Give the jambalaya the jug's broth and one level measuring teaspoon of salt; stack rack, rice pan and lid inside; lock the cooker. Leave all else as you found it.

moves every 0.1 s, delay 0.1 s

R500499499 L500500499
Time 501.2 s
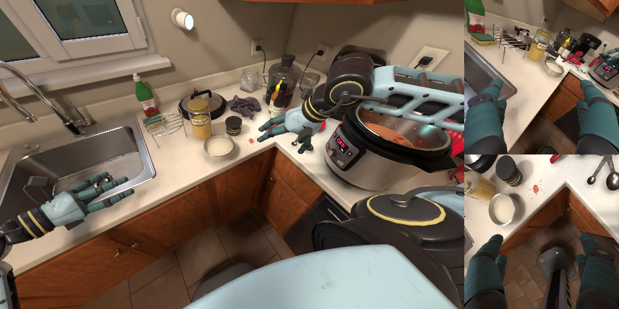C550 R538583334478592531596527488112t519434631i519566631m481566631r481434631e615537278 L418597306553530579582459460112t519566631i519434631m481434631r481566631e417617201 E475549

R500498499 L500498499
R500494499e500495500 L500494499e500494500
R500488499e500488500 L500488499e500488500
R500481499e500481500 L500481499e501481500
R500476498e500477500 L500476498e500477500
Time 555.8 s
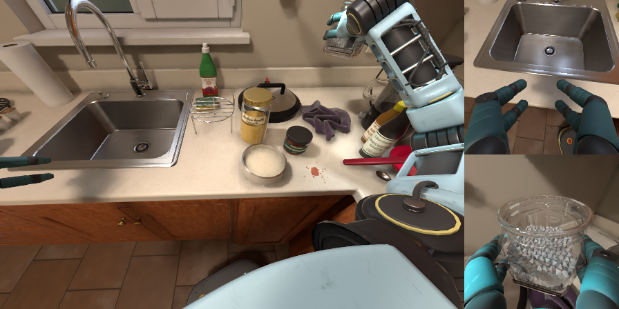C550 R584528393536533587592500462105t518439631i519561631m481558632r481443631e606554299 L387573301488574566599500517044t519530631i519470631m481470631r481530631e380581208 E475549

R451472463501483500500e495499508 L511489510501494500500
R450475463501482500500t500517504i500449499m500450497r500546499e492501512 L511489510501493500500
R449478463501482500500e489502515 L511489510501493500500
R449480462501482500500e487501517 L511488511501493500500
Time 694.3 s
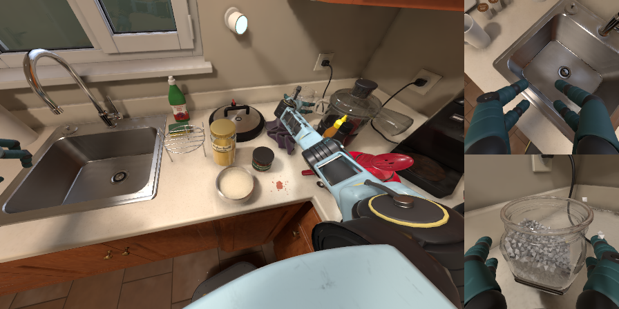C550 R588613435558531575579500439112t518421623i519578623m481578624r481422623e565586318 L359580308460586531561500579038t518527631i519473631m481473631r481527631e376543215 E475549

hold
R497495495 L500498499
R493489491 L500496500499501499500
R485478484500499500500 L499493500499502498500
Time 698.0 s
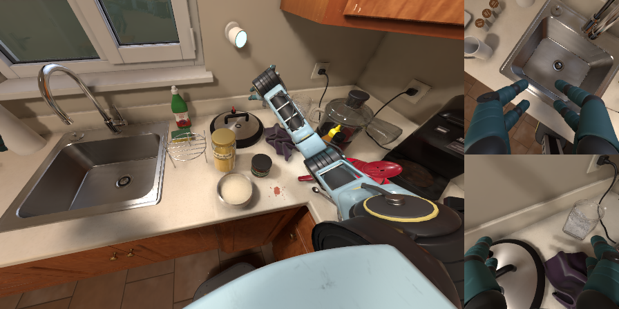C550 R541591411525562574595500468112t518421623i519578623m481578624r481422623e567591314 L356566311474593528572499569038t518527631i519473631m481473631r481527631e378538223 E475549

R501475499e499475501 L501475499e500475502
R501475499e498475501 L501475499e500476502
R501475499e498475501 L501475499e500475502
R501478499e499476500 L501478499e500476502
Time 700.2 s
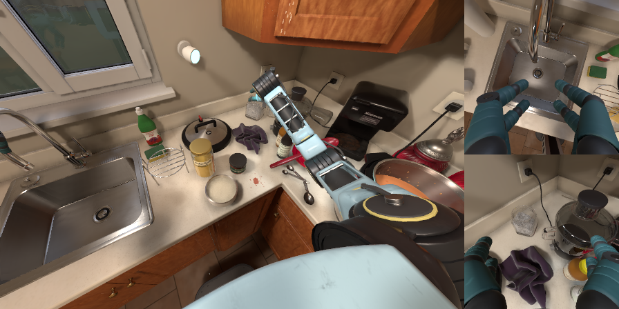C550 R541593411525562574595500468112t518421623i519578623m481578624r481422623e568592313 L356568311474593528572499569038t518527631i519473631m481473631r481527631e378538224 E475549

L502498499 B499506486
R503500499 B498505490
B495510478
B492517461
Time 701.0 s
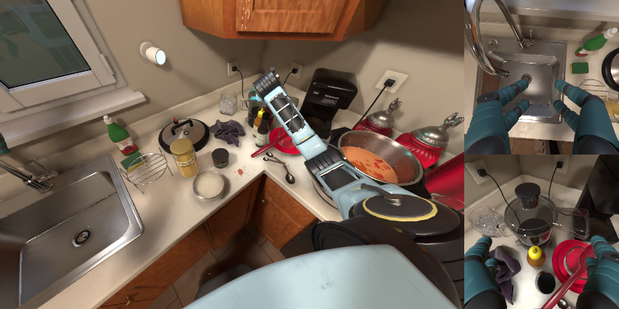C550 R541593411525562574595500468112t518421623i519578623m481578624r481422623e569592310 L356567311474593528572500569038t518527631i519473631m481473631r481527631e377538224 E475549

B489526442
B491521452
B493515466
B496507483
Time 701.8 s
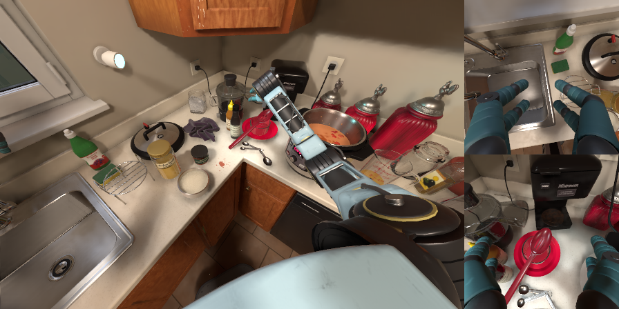C550 R541593411525562574595500468112t518421623i519578623m481578624r481422623e567592314 L356568311474593527572500569038t518527631i519473631m481473631r481527631e378538222 E475549

hold
R496501493500499500500t500497498i500503498m500503498r500497498 L502501499500503500500t500503500i500498500m500498500r500502500
R490504488499497500500t500492495i500509495m500509494r500491495 L506504502499506499500t500509500i500491500m500491500r500509500
R480510478497494501500m500508495 L512509506498511499500
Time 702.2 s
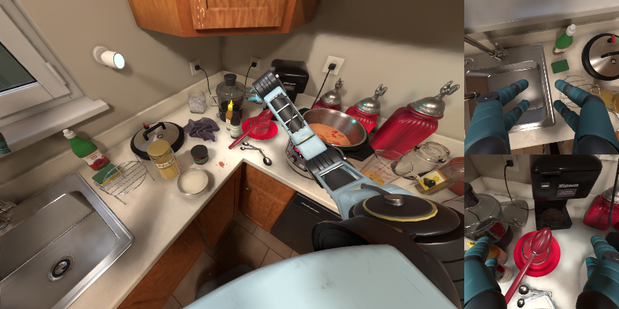C550 R540593410525562574595499469112t518420623i519579623m481579623r481421623e568593313 L357568311475593528573500568040t518528631i519472631m481472631r481528631e378538222 E475549

R470514469496491501500 L516513509498516498500i500493500m500493500r500507500
R463517461495489502500 L519517511497521498500
R459519457494488502500e498515488 L520519512497523498500
R457519455493487501500e497513489 L521519513497524498500
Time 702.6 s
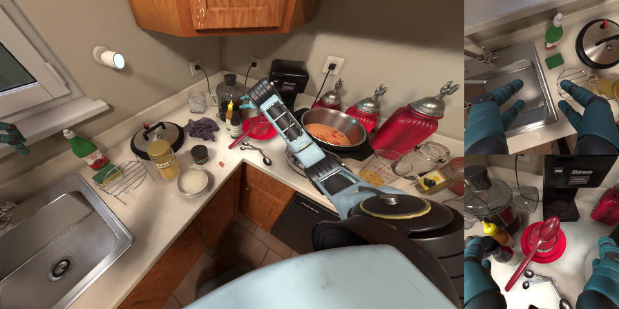C550 R529598399516566574598500479112t518414619i519586619m481586619r481414619e568598309 L362573315482594529586500552055t518536631i519464631m481464631r481536631e378540225 E475549

R457520455493487501500e494513490 L522519513497524498500
R457520454493487501500e491513490 L523518513496524498500
R456519454493487501500e489513490 L523518513496524499500
R456517454494487500500e487512491 L522518513496524499500
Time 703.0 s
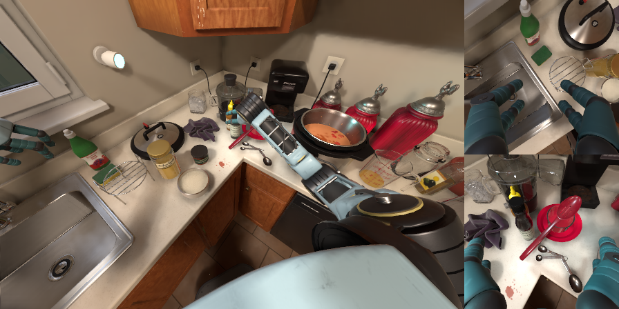C550 R513606383504571570600500495112t518414619i519587619m481586619r481413619e566603305 L370580320493596528597500525056t518536631i519464631m481464631r481536631e379542230 E475549

R456517454493487500500e484511492 L522518514496524499500
R456516454493487500500e482510493 L522517514496524500500
R456515454493487500500e480509493 L523516514496524500500
R455514454493487499500e478508494 L523516513497525501500
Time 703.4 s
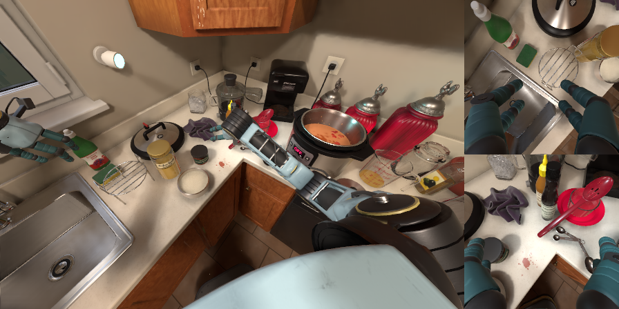C550 R497612368494576564599500510112t518414619i519587619m481586619r481413619e560607302 L378586325501597524600500495056t518536631i519464631m481464631r481536631e382543237 E475549

R455512454494487499500e476507494 L523516513497524501500
R456511454494486499500e475506494 L523517513497524501500
R456511454494486499500e473506493 L522518514496524501500
R456513454493487498500e472505493 L522521514496524502500
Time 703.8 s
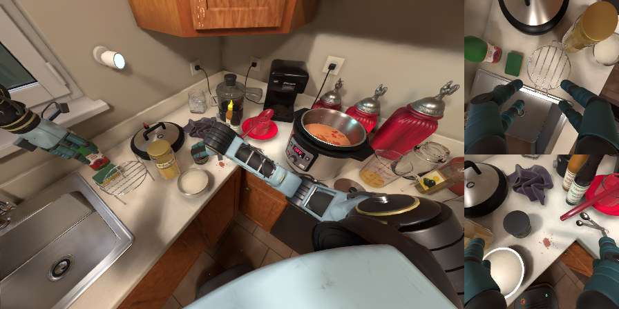C550 R481616352485581557597499526112t518414619i519587619m481586619r481413619e552609300 L386593330507598518594500465056t518536631i519464631m481464631r481536631e385545244 E475549

R457515455493487498500e472504492 L521526513497522502500
R460520460494488499500e476504491 L517534509498517502500
R467525466495490499500 L512540505499511501500
R479525478 L507535502
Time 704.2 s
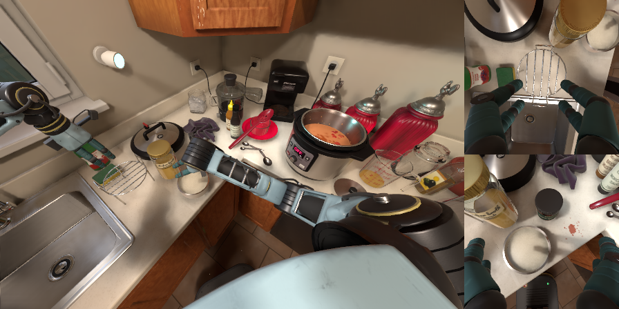C550 R465623336479585548592499540112t518414619i519587619m481586619r481413619e543611296 L392603334508599512582500443056t518536631i519464631m481464631r481536631e389550251 E475549

R490522490499497500500 L503525500
R498515497 L502513500
hold
L502501499
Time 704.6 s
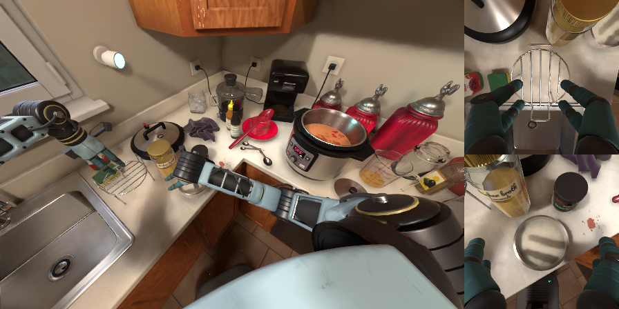C550 R461630333478586546590499544112t518414619i519587619m481586619r481413619e543612294 L393612335509599511581500441056t518536631i519464631m481464631r481536631e390553252 E475549

hold
L501499499500501500500
L501499499
hold
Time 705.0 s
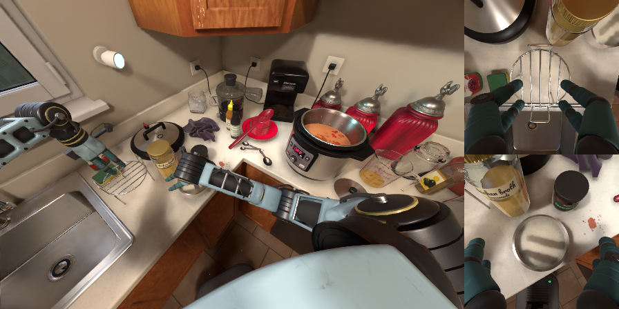C550 R461630333478586546590500544112t518414619i519587619m481586619r481413619e543612294 L393612335509599511580500441056t518536631i519464631m481464631r481536631e390553252 E475549

hold
hold
hold
R502500500 L502499499
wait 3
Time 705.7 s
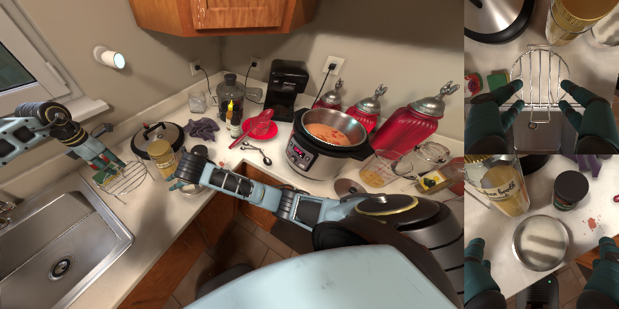C550 R462630333478586546590500544112t518414619i519587619m481586619r481413619e543612294 L393612335509599511580500440056t518536631i519464631m481464631r481536631e390553252 E475549

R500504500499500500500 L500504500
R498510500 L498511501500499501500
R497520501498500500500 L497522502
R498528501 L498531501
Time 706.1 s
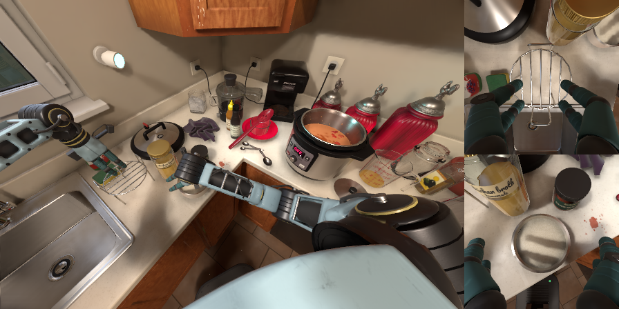C550 R461634333478587545590500544112t518414619i519587619m481586619r481413619e543613294 L392616335508599511581500441056t518536631i519464631m481464631r481536631e390554253 E475549

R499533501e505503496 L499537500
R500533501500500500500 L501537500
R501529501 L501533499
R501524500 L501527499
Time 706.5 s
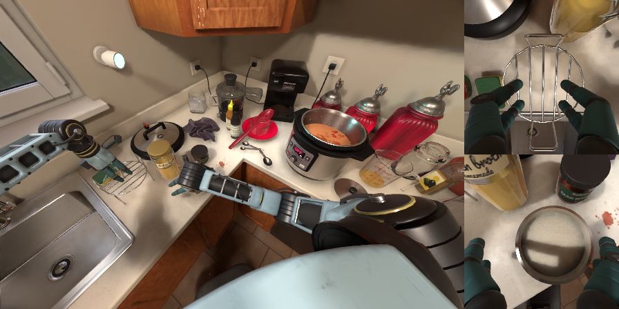C550 R460645334479587545590500544112t518414619i519587619m481588617r481413619e545614292 L392629336508599511581500441056t518536631i519464631m481464631r481536631e392560254 E475549

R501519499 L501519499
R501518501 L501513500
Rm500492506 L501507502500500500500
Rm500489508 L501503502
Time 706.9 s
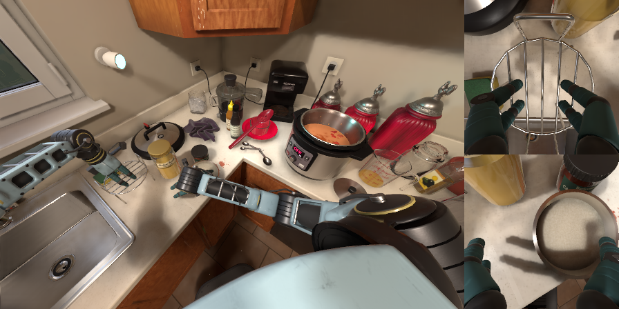C550 R460648335483587546590494543112t518414619i519587619m481595612r481413619e543614293 L392634337508599511581500441056t518536631i519464631m481464631r481536631e393563256 E475549

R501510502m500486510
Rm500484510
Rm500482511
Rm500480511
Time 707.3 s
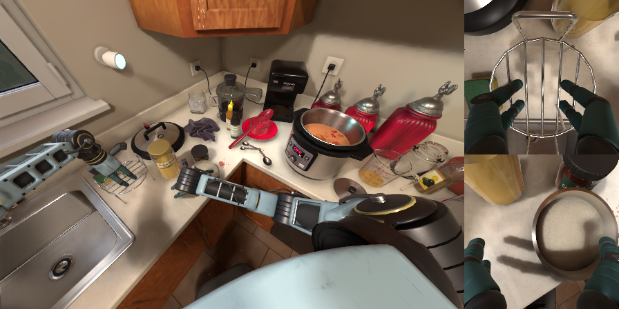C550 R460648335485587547590493543112t518414619i519587619m481593614r481413619e542614293 L392634337508599512581500441056t518536631i519464631m481464631r481536631e393563256 E475549

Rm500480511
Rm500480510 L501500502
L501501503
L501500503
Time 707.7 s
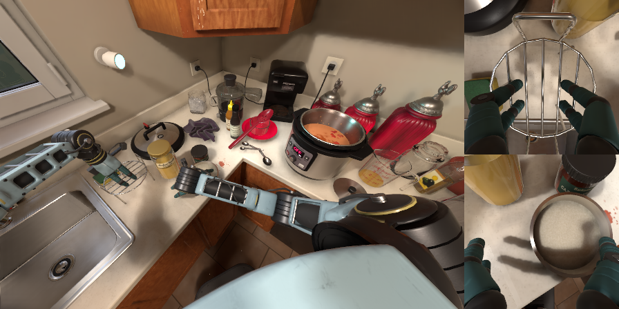C550 R460647336486587547590491543112t518414619i519587619m481589616r481413619e541613293 L392634337508599512581500441056t518536631i519464631m481464631r481536631e393563257 E475549

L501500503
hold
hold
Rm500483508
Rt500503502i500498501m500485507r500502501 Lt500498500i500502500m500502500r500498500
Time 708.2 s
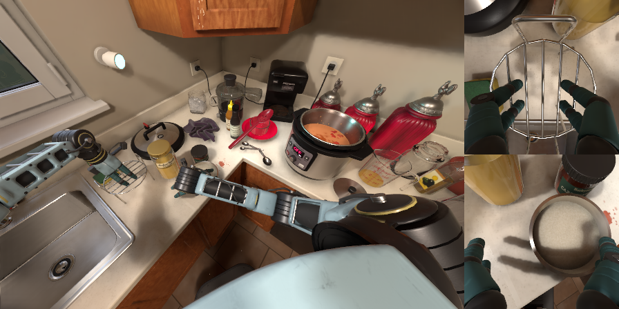C550 R460647336486587547590491544112t518414619i519587619m481589617r481413619e541613294 L392634337508599512581500441056t518536631i519464631m481464631r481536631e393563257 E475549

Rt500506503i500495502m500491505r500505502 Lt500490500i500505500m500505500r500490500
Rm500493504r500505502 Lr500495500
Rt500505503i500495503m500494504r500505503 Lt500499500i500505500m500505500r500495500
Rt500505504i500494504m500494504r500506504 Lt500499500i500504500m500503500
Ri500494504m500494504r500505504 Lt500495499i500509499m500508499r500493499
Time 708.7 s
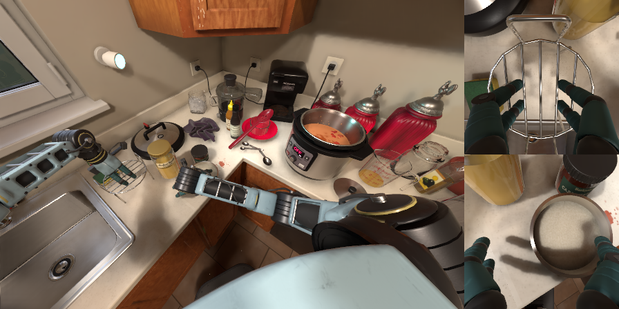C550 R460647335485587547590492544112t518420622i519581621m481592615r481419621e542613293 L392634337508599512581500441051t518532632i519465631m481467631r481532631e394563257 E475549

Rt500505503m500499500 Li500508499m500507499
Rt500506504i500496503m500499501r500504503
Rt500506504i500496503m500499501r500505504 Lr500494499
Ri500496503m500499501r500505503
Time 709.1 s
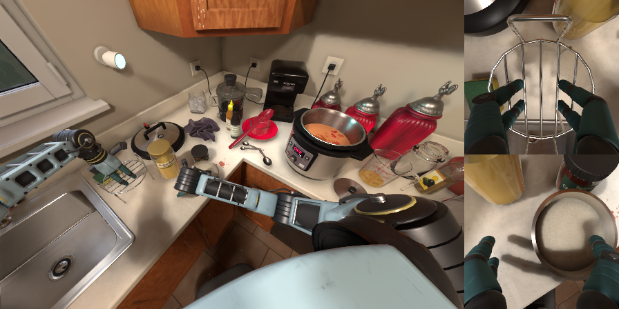C550 R460648335484587546590493543112t518427627i519576625m481596611r481424625e542614293 L392634337508599512581500441050t518532631i519466631m481468631r481531631e394563257 E475549

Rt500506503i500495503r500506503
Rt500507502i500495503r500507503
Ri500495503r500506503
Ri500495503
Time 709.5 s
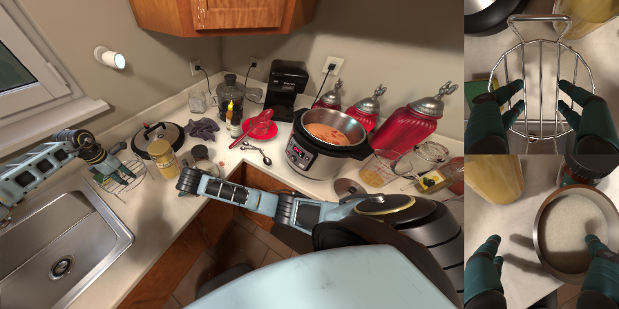C550 R460649335483587546590495543112t518434630i519570629m481600607r481431629e543614292 L392634337508599512581500441050t518532631i519466631m481468631r481531631e393563256 E475549

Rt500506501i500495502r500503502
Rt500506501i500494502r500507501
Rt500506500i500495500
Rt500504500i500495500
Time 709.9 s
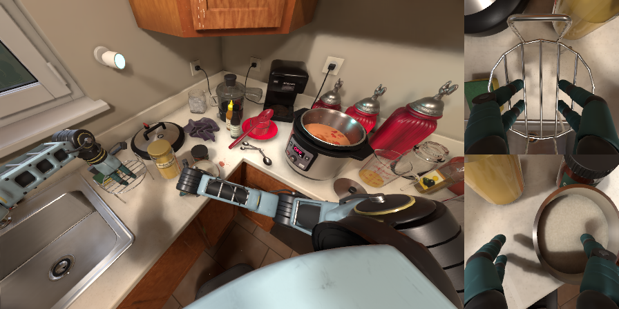C550 R460649335483587546590495543109t518440631i519565631m481600607r481437631e543614292 L392634337508599512581500441050t518532631i519466631m481468631r481531631e394563256 E475549

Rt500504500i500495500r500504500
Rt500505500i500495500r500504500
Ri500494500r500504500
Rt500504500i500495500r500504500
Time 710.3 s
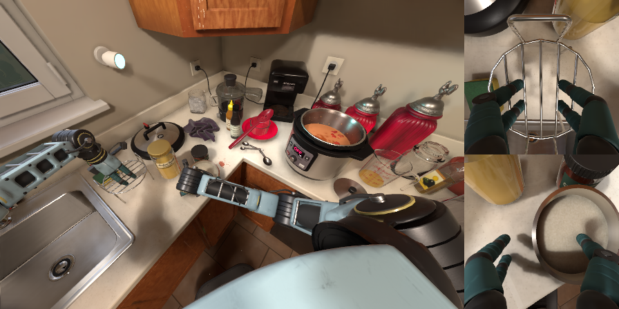C550 R460649335483587546590495543096t518447631i519559631m481600607r481443632e543614292 L392634337508599512581500441050t518532631i519466631m481468631r481531631e393563256 E475549

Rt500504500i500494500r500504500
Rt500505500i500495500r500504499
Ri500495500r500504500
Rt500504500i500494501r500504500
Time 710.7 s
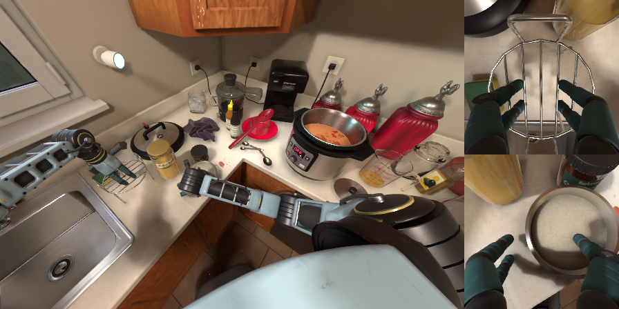C550 R460650334480587545590499543087t518452631i519555630m481595612r481448631e544614291 L392634337508599511581500441050t518532631i519466631m481468631r481531631e393563255 E475549

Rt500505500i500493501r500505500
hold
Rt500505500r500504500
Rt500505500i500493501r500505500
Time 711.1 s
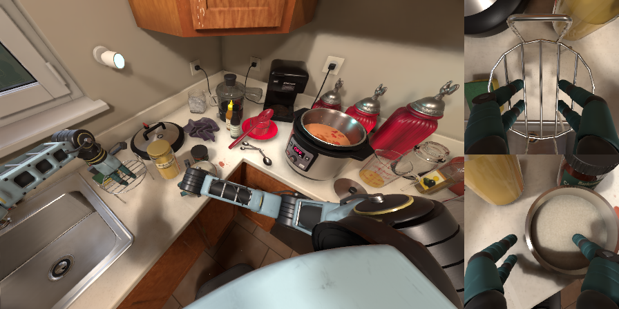C550 R460650335479587545590499543081t518457631i519554630m481595612r481452631e545614291 L392634337508599511581500441050t518532631i519466631m481468631r481531631e393563255 E475549

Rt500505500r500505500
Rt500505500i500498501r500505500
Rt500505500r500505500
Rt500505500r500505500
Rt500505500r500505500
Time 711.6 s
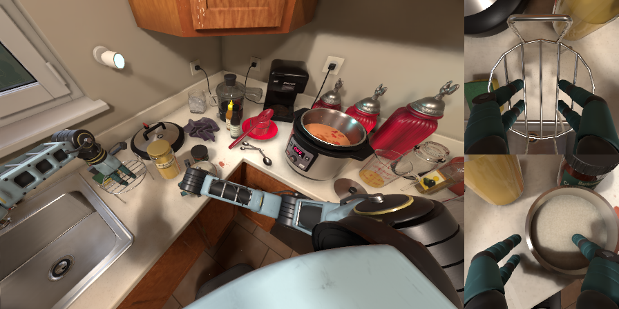C550 R460650335479587545590499544074t518463631i519554631m481595612r481458631e545614291 L392634337508599511581500441050t518532631i519466631m481468631r481531631e393563256 E475549

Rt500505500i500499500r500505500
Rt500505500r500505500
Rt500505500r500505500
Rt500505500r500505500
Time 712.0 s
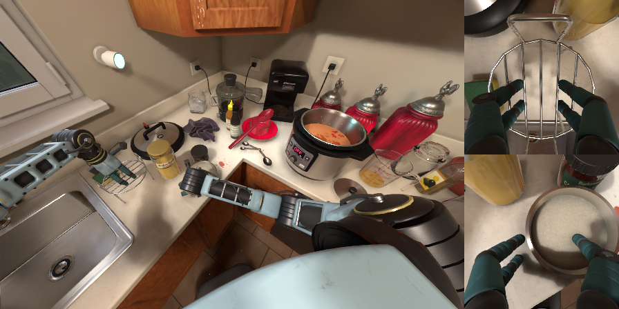C550 R460650335479587545590499544069t518469631i519554630m481595612r481463631e545614291 L392634337508599511581500441050t518532631i519466631m481468631r481531631e393563256 E475549

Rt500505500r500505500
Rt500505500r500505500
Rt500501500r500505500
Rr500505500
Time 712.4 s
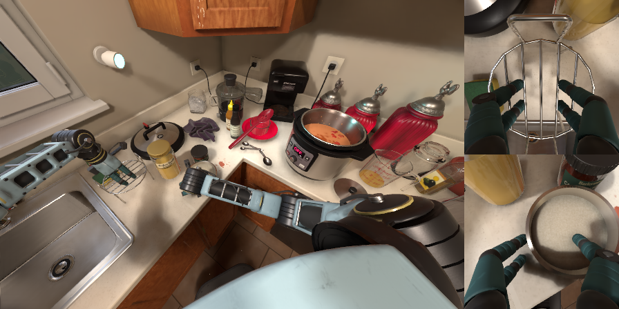C550 R460650335479587545590499544065t518474631i519554630m481595612r481468631e545614291 L392634337508599511581500441050t518532631i519466631m481468631r481531631e393563256 E475549

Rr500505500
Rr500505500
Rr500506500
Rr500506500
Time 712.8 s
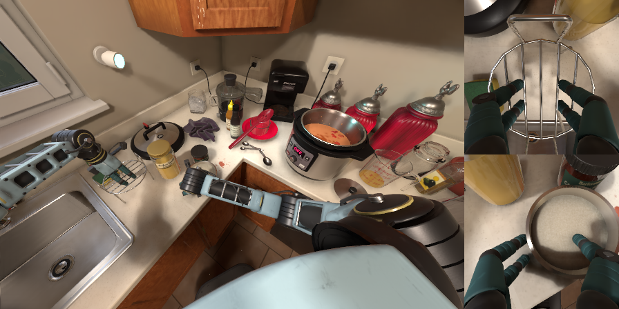C550 R460650335479587545590499544065t518473631i519554630m481595612r481474631e545614291 L392634337508599511581500441050t518532631i519466631m481468631r481531631e393563256 E475549

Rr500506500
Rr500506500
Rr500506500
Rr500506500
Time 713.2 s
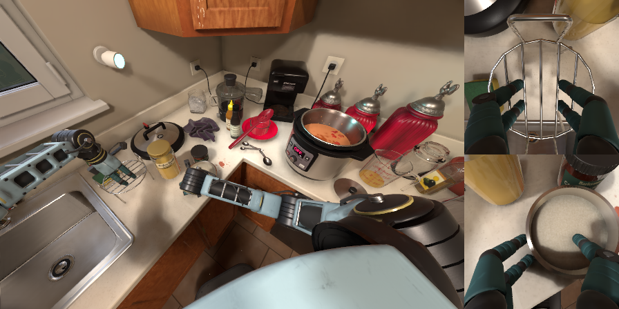C550 R460650335479587545590499544065t518473631i519554630m481595612r481480631e545614291 L392634337508599511581500441050t518532631i519466631m481468631r481531631e393563256 E475549

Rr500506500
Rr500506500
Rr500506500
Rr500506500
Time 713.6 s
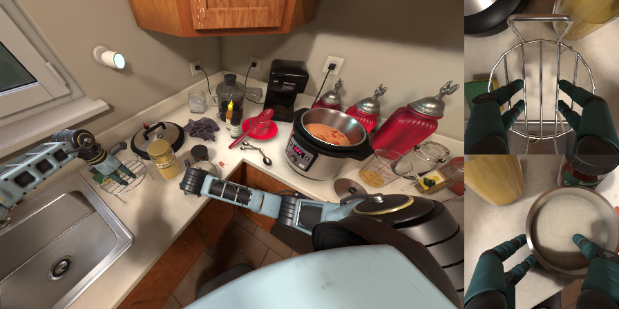C550 R460650335479587545590499544065t518473631i519554630m481595612r481487631e545614291 L392634337508599511581500441050t518532631i519466631m481468631r481531631e393563256 E475549

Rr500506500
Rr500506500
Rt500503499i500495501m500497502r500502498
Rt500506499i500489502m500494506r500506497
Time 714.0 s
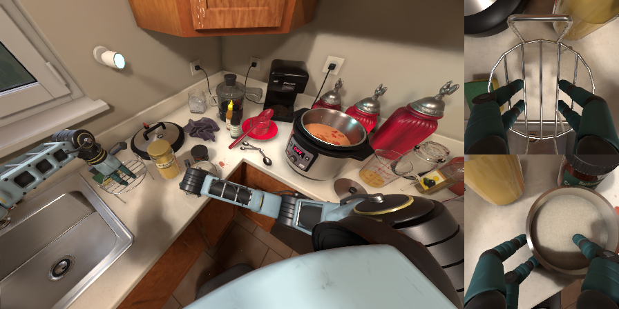C550 R460650335479587545590499544064t518474631i519554630m481594613r481492631e545614291 L392634337508599512581500441050t518532631i519466631m481468631r481531631e393563256 E475549

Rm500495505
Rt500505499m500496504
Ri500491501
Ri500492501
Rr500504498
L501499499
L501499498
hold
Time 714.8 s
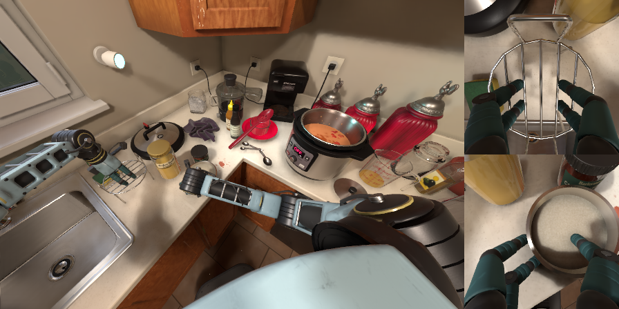C550 R460650335479587545590499544061t518475631i519551631m481595613r481493630e545614291 L392634337508599512581500441050t518532631i519466631m481468631r481531631e393563256 E475549

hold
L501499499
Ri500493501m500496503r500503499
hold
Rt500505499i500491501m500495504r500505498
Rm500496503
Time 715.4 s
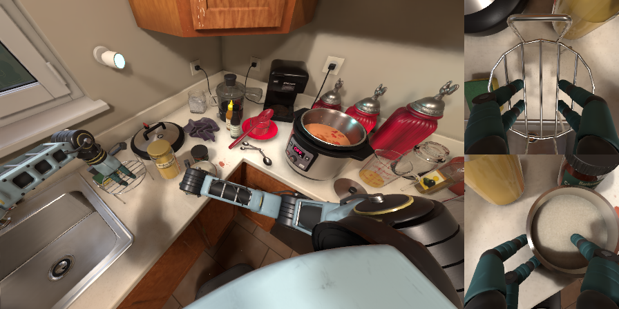C550 R460650335479587545590499544060t518475631i519551631m481593614r481493630e545614291 L392634336508599511581500441050t518532631i519466631m481468631r481531631e393563255 E475549

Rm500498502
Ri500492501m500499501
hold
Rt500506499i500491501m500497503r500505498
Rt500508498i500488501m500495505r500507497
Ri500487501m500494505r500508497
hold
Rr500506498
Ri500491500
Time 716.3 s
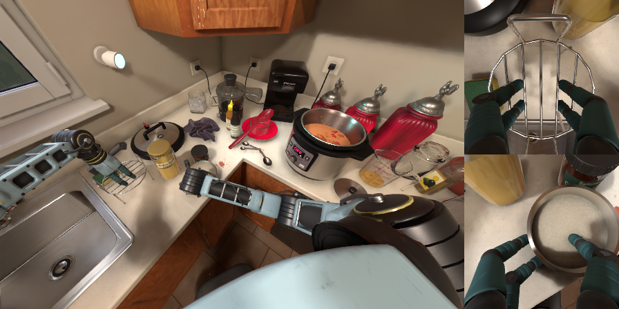C550 R460650335479587545590499544054t518477631i519547631m481593614r481497630e545614291 L392634336508599512581500441050t518532631i519466631m481468631r481531631e393563255 E475549

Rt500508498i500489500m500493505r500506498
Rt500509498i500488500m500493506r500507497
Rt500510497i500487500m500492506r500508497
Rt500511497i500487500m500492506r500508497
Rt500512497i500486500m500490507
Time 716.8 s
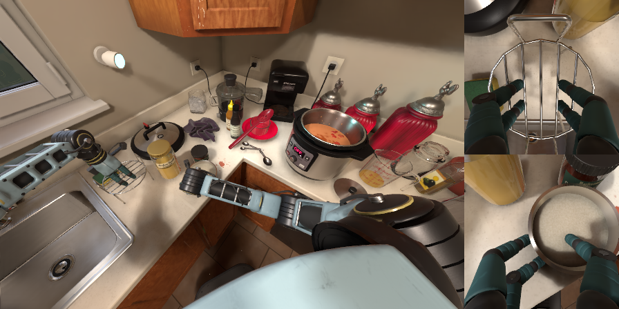C550 R460649335479587545590499544046t518480630i519541631m481590616r481501629e545614291 L392634336508599512581500441050t518532631i519466631m481468631r481531631e393563255 E475549

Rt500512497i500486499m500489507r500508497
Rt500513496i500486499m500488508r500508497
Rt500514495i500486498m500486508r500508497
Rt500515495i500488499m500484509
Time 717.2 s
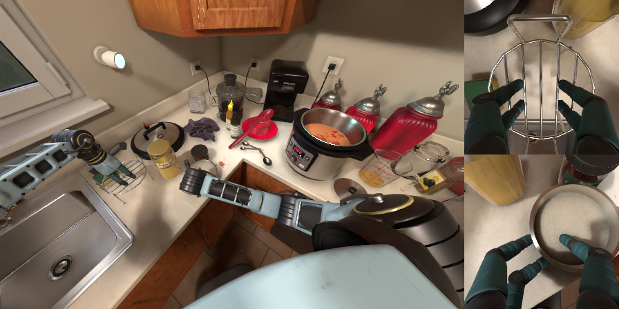C550 R460650334479587545590499544033t518483630i519532630m481588618r481507627e545614291 L392634336508599511581500441050t518532631i519466631m481468631r481531631e393563255 E475549

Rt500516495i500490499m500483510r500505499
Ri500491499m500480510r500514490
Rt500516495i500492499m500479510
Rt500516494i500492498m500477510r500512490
